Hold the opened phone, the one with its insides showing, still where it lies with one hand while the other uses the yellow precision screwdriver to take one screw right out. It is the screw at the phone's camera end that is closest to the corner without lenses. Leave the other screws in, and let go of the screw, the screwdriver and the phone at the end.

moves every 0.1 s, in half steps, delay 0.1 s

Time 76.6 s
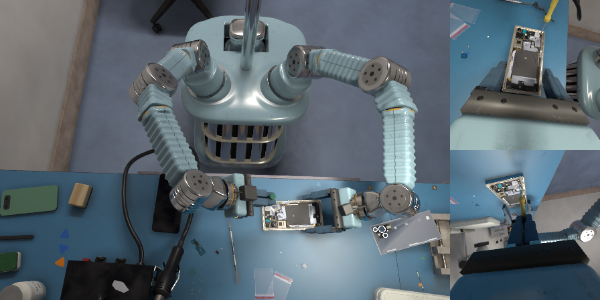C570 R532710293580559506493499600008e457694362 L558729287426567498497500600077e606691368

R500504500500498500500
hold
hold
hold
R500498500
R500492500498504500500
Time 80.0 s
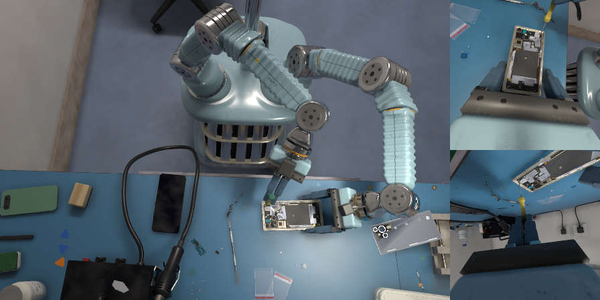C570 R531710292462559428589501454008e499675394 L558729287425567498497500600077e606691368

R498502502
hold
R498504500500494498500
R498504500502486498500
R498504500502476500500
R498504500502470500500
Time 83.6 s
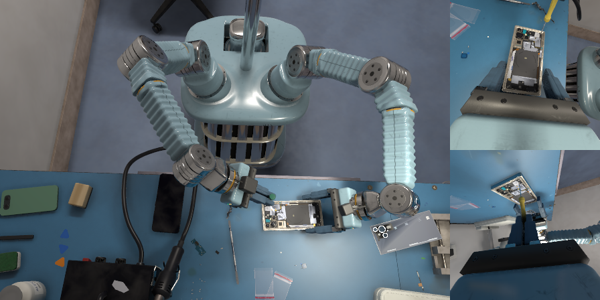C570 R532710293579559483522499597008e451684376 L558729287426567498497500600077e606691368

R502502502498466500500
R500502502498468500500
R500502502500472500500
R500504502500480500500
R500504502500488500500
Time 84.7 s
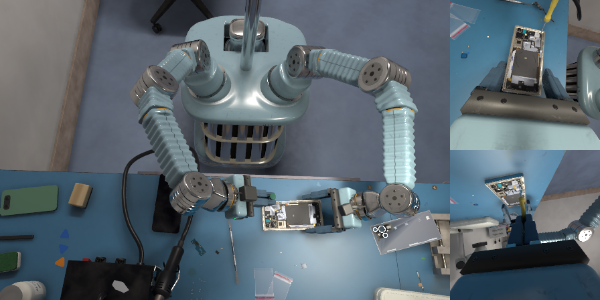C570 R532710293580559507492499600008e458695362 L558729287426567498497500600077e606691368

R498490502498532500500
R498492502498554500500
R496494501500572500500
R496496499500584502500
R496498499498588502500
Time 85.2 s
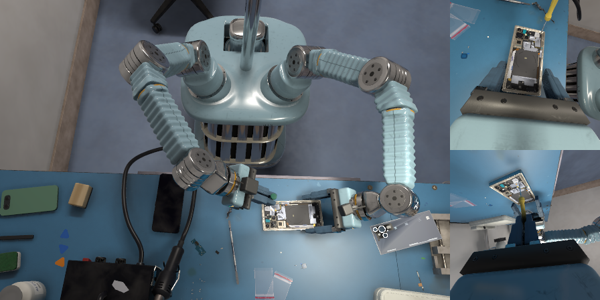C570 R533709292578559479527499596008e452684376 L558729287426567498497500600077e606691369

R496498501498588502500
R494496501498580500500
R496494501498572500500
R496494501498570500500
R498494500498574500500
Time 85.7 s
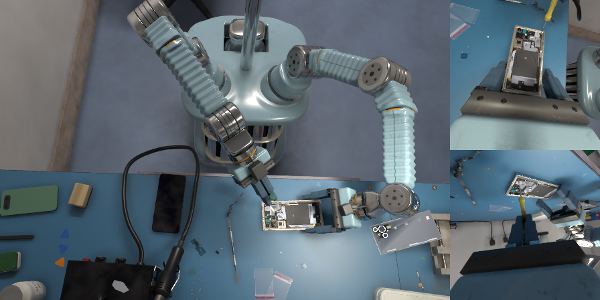C570 R532710292545560434583500556008e460671397 L558729287426567498497500600077e606691368

R496494501498582500500
R496492501498588502500
R496490501496590502500
R496492501496586502500
R496494502496570502500
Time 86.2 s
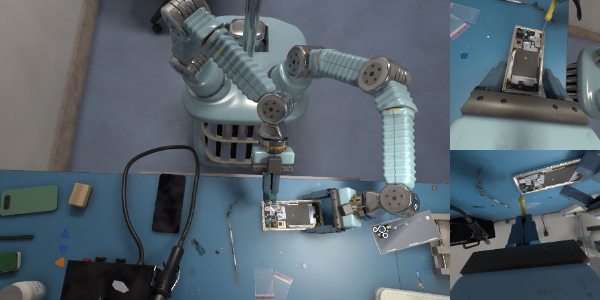C570 R531709292492560420600500491008e482670399 L558729287426567498497500600077e606691368

R499496504498552500500
R499498504498530500500
R498502502
hold
hold
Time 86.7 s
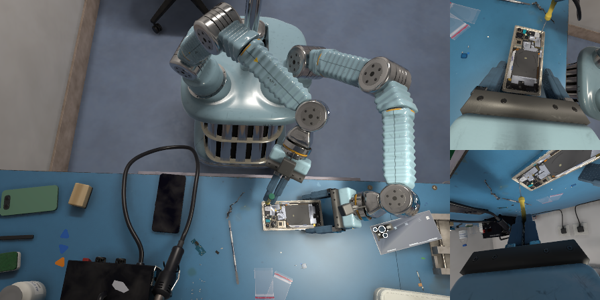C570 R530709292462559428588500453008e499675394 L558729287426567498497500600077e606691368

R498498502
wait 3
R498498502
R498500502
hold
R498500502
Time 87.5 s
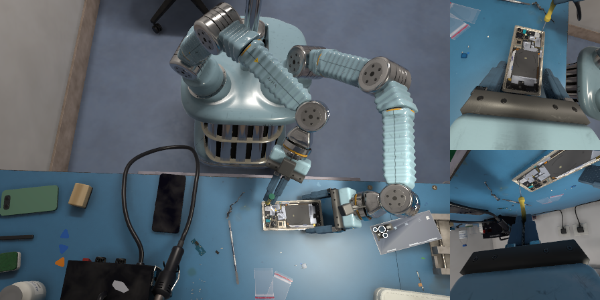C570 R531710292462559428589500454008e499675394 L558729287426567498497500600077e606691368

R498502500
hold
R498504500500494500500
R498504500500486500500
R496504501500476500500
R498504500502470500500
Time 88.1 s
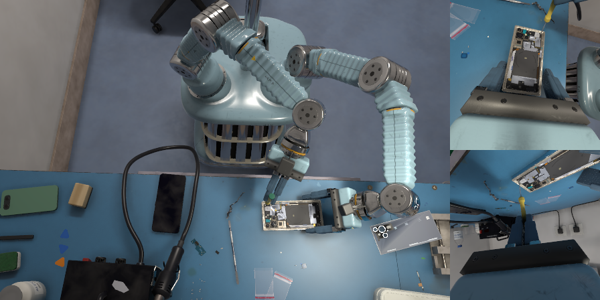C570 R531710292469558425592500462008e495673396 L558729287426567498497500600077e606691368

R498504500502468500500
R498504500502466502500
R498504500502466500500
R498504500502466500500
R498504500502466502500
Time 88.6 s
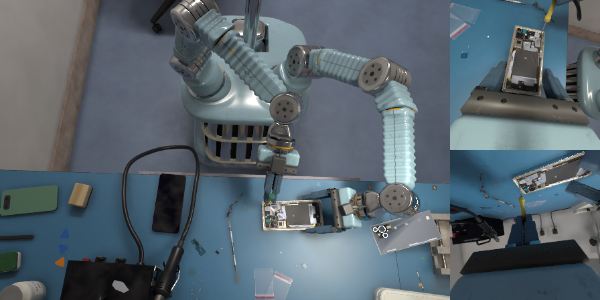C570 R531710292492558419599500490008e482669399 L558729287425567498497500600077e606691368

R498504500500466502500
R498504500502466502500
R498504500502466500500
R498504500502466500500
R498504500500468502500
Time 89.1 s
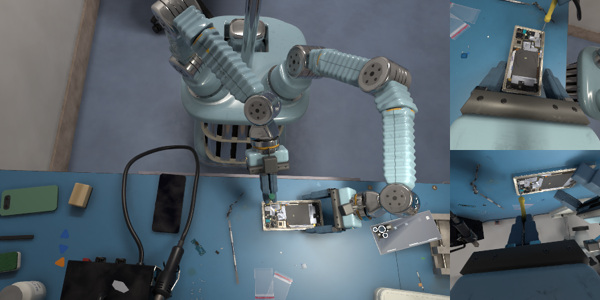C570 R531710292514558420599499517008e473669401 L558729287425567498497500600077e606691368

R498504500500468502500
R498504500502466502500
R498504500502466502500
R498504500500466502500
R498504500500466502500
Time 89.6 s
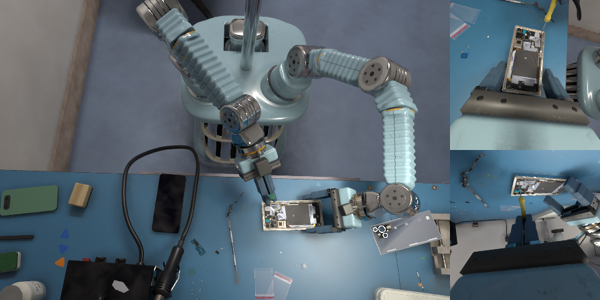C570 R532710292538559429588499547008e463670399 L558729287425567498497500600077e606691368

R498504500500466502500
R500504500500466502500
R500504500500466502500
R500504500500466502500
R498504500500466502500
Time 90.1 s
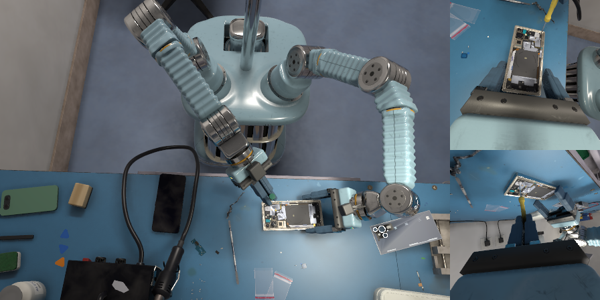C570 R532710292556559441573499568008e457672395 L558729287426567498497500600077e606691368

R500504500500466500500
R500504500500466500500
R500504500498466500500
R500504502498466500500
R500504502498466500500
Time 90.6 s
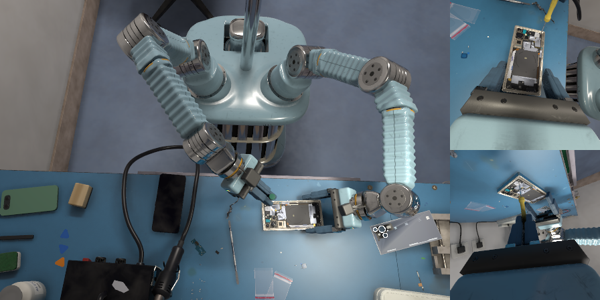C570 R532710292570559460550499587008e452677387 L558729287426567498497500600077e606691368

R500504500500466502500
R500504500500466502500
R500504500500466500500
R500504502498466500500
R500502500498466500500
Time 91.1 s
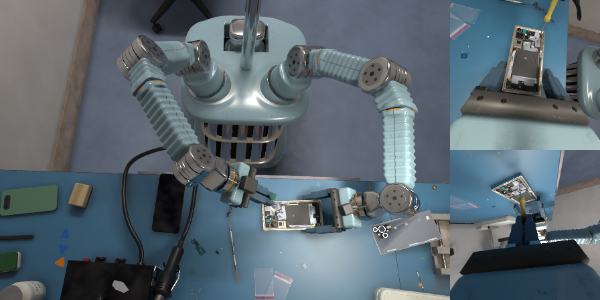C570 R532710293579559485520499598008e451686373 L558729287426567498497500600077e606691368

R500502500500466500500
R500502500500468500500
R500502502498472500500
R500504502498480500500
R500504502500488500500
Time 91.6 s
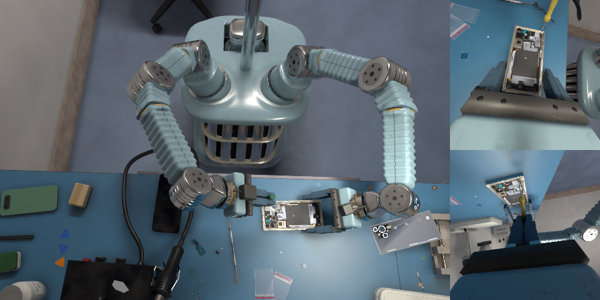C570 R532710293581559505495499600008e456694363 L558729287426567498497500600077e606691368

hold
hold
hold
R500496502
R500492502500504500500
R500490500498516500500
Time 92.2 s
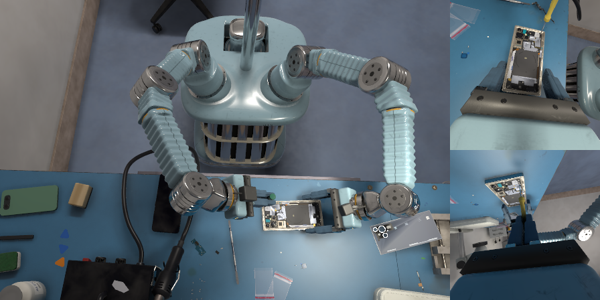C570 R533710293581559506493499600008e457695362 L558729287426567498497500600077e606691368

R498490500498532500500
R498492500500554500500
R496494501500572500500
R496496501498584502500
R496498501498590502500
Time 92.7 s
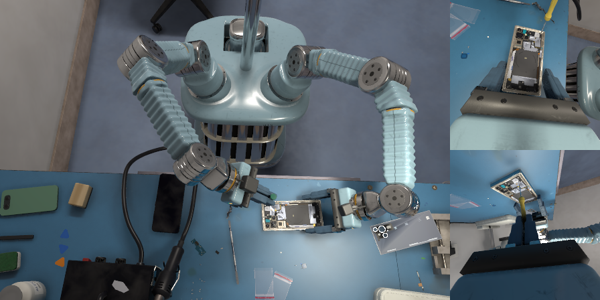C570 R532709292576559473534499594008e451684376 L558729287426567498497500600077e606691369

R496498499498588502500
R494494501498580500500
R496494501498572500500
R496494502498568500500
R498494500500574500500
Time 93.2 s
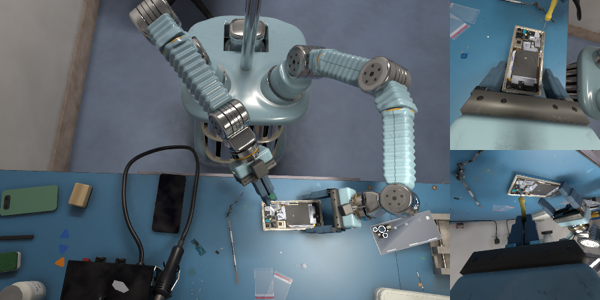C570 R531709292537560429589500546008e463670399 L558729287426567498497500600077e606691368

R496494499498582502500
R496492499496588502500
R496490501496588502500
R496492502496584501500
R496494502496570502500
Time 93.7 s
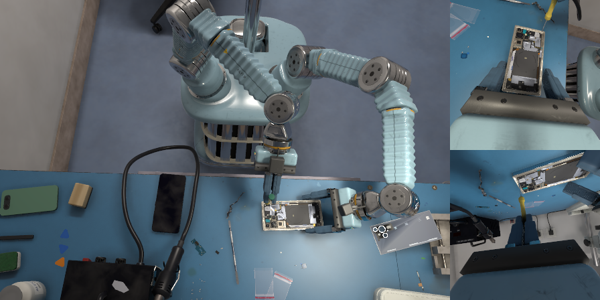C570 R531709292487560421599500483008e482670399 L558729287426567498497500600077e606691368

R499496504498554502500
R501498504498530500500
R498500502
R496500502500502500500
R498500502
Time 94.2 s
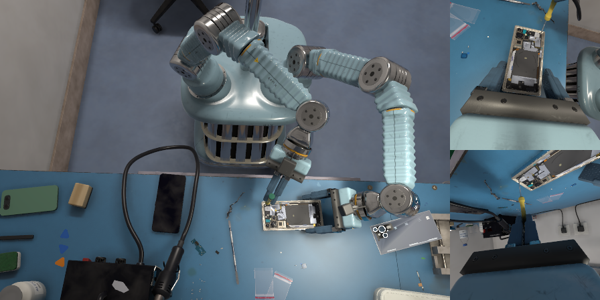C570 R530709292462558428588500453008e499675394 L558729287425567498497500600077e606691368

hold
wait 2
R498498502
R498500502498500500500
R498500502
R498500502
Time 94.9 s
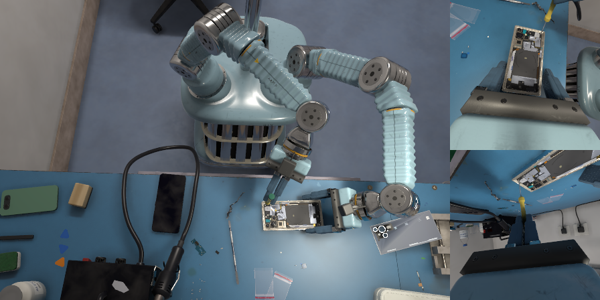C570 R531710292462558428588500453008e499675394 L558729287425567498497500600077e606691368

R498502500
hold
R498504500500494500500
R498504500500486500500
R496504501502476500500
R498504500502470500500
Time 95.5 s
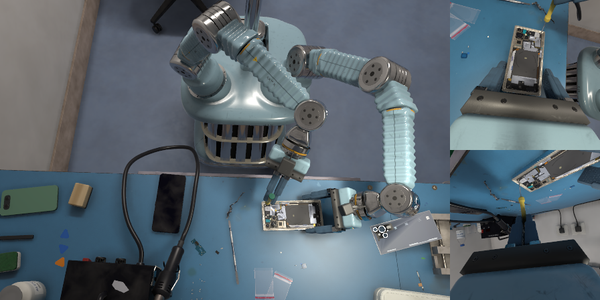C570 R531710292465557426590500457008e497674395 L558729287426567498497500600077e606691368

R498504500502466500500
R498504500502466500500
R498504500502466500500
R498502500502466502500
R498502500502466502500
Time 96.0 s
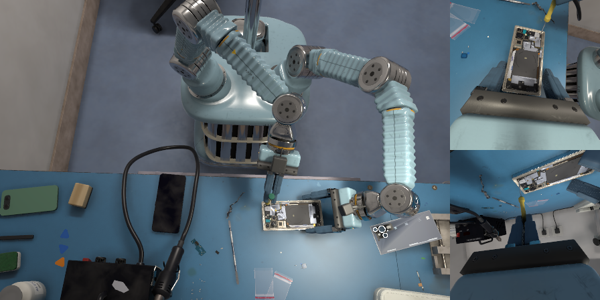C570 R531710292487558419599500484008e485670399 L558729287425567498497500600077e606691368

R498504500500466502500
R498504500500468500500
R498504500502466500500
R498504500502466502500
R498504500502466502500
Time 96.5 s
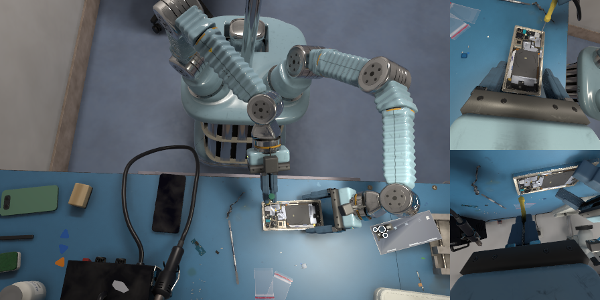C570 R531710292511558419599499513008e473669401 L558729287425567498497500600077e606691368

R498504502500466502500
R498504502500466502500
R498504502500466502500
R498504500502466502500
R498504500502466502500
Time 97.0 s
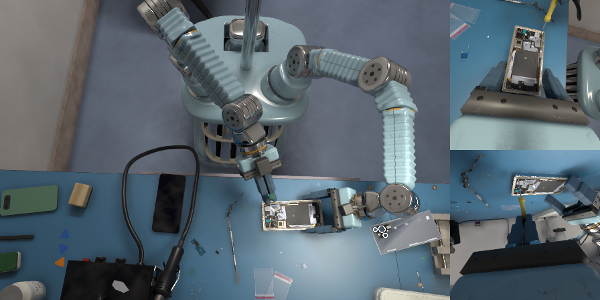C570 R531710292534558426591499542008e464669400 L558729287425567498497500600077e606691368

R498504500500468502500
R498504500500466502500
R500504500500466502500
R500504500500466502500
R500504502500466502500
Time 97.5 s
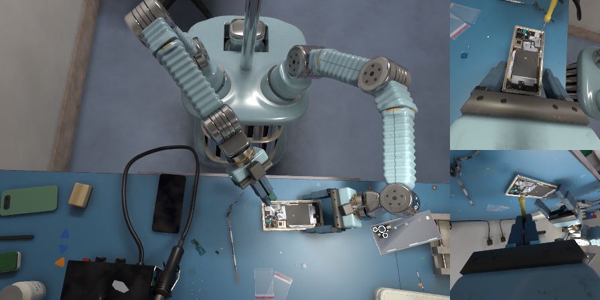C570 R532710292556558441573499568008e455673394 L558729287426567498497500600077e606691368

R500504502500466502500
R500504502500466502500
R500504502500466502500
R498504500500466500500
R498504500500466500500
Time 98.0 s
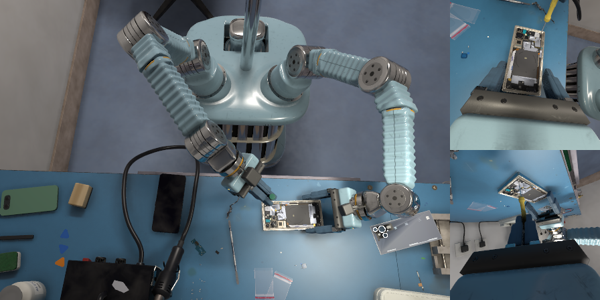C570 R532710292569559458553499585008e452677387 L558729287426567498497500600077e606691368

R498504502500466500500
R500504502498466500500
R500504502498466500500
R500504502500466502500
R502502502500466502500
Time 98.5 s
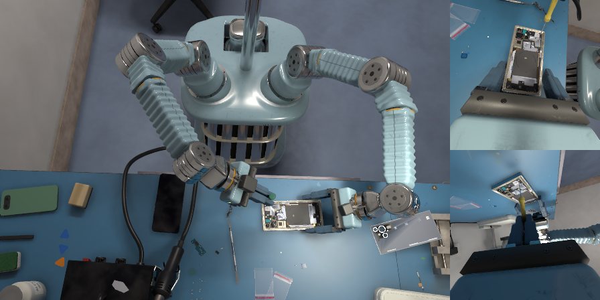C570 R532710293579558480526499597008e450684376 L558729287426567498497500600077e606691368

R502502502498466500500
R500502502498466500500
R500502502500472500500
R500504502500480500500
R500504502498488500500
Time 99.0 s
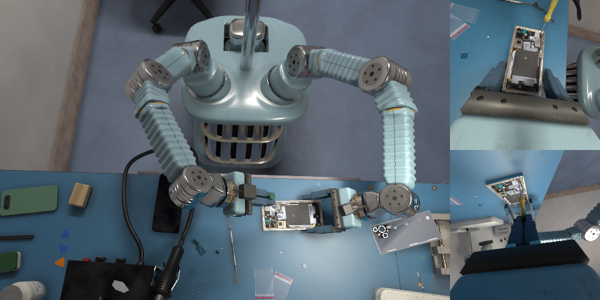C570 R532710293581559503498498600008e455693364 L558729287426567498497500600077e606691368

hold
hold
R500504500500500500500
hold
R500500500
R500494500
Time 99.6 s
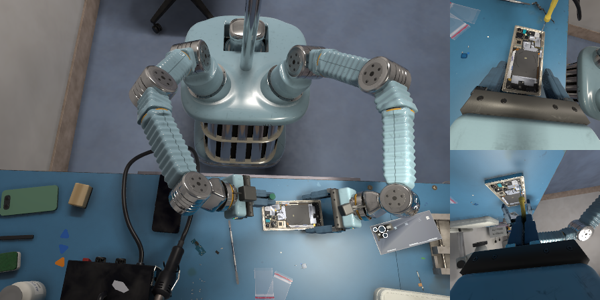C570 R532710293581558507493499600008e457695362 L558729287426567498497500600077e606691368

R500490500498510500500
R500488502498524500500
R498490502500544500500
R496494501500564500500
R496496501498578500500
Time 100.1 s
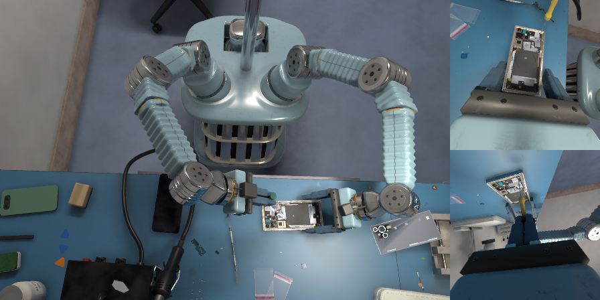C570 R533709293581559494508499600008e453690368 L558729287426567498497500600077e606691369

R496498501498588502500
R496498499500590502500
R496496501498584500500
R496494501498576500500
R496494502498570500500
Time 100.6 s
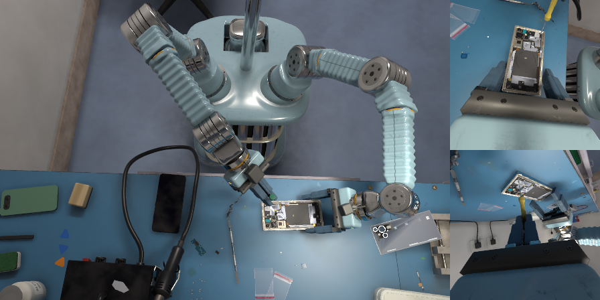C570 R532709292556559443572499570008e456673394 L558729287426567498497500600077e606691368

R496494501500570500500
R498494500498576500500
R498494498498584502500
R496492501496586502500
R494492501496586502500
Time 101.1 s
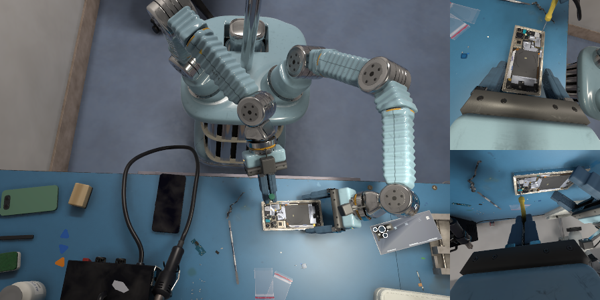C570 R531709292505560420600500506008e479669399 L558729287426567498497500600077e606691368

R496492502496578501500
R498494502498564500500
R499496504498544502500
R499500504500522502500
R498502502
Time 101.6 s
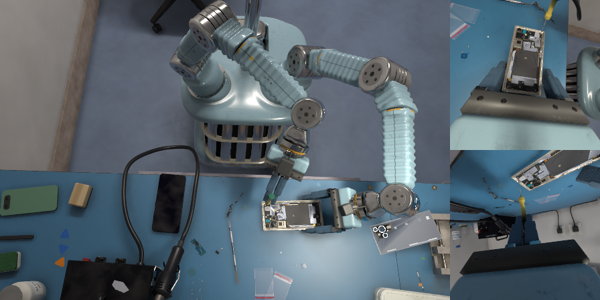C570 R530709292464558427590500456008e497674394 L558729287425567498497500600077e606691368

hold
hold
hold
R498498502498500500500
R498500502
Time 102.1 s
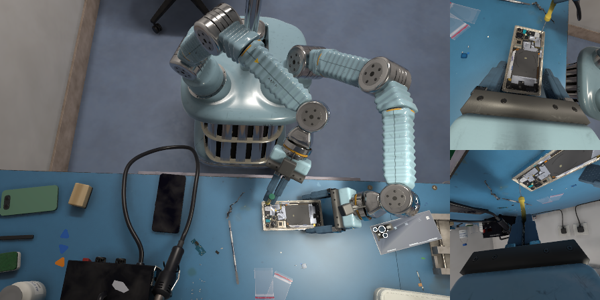C570 R531710292462558428588501453008e499675393 L558729287425567498497500600077e606691368

R498502502
hold
R498502502
hold
R498504500500494500500
R498504500502486500500
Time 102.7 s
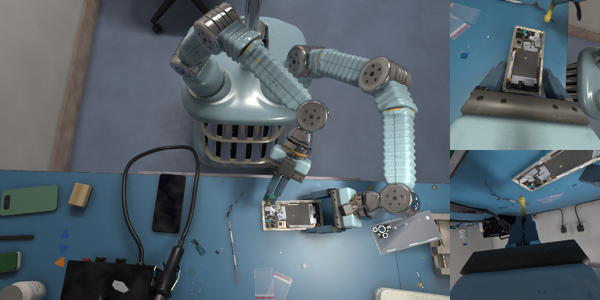C570 R531710292462557427589500453008e499675394 L558729287425567498497500600077e606691368

R496504501502476500500
R496504501502470500500
R498504502502466500500
R498504500502466500500
R498504500502466502500
